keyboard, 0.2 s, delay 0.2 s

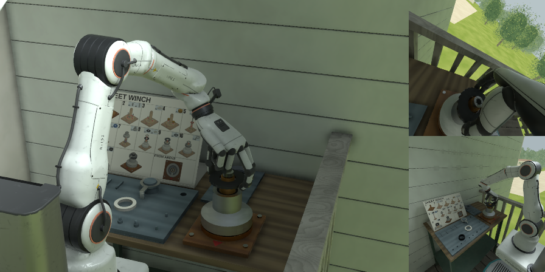R 75 761 1381, 0 100 1, 77 1 -64, 102, tips 22 4 177, 34 127 178, 9 127 178, -14 60 79, -31 60 72. Base. Camera 952, 0 42 91, 100 -1 0

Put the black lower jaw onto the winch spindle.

> f17 x14
